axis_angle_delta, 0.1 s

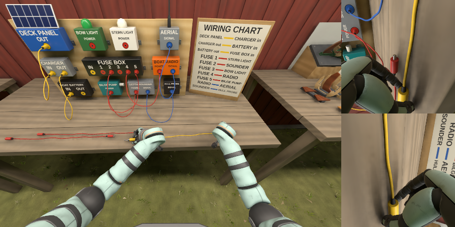R 574 -322 10, 9 -70 -71, 99 13 0, 14, tips 12 21 105, 13 57 105, 6 37 62. L 524 192 10, -9 70 -70, -99 -13 0, 14, tips 12 -21 104, 12 -58 106, 5 -37 63. Base. Head 0 36. Camera 154 1 561, 72 0 -70, 0 -100 0

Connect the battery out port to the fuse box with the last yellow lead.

right position: 0.0 0.0 -0.1; rotation: 0.37 0.88 0.30 0.2; gripper: 0.9; thumb: 0.1 0.5 0.0; index: 0.0 -0.2 0.1; middle: 0.0 0.0 0.0
left position: 0.0 0.0 0.0; gripper: 0.8; thumb: 0.1 -0.4 0.0; index: 0.1 0.6 -0.1; middle: 0.0 0.0 0.0
base: 0.0 0.0 0.0
head: -0.1 -0.1
